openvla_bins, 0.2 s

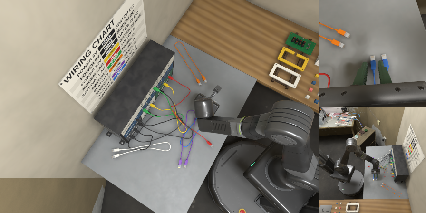R 246 -28 1136, 29 -14 94, 83 53 -18, 23. Base. Camera 1878, -1 -30 -95

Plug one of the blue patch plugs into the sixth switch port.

128 131 137 128 128 128 54 128 128 128
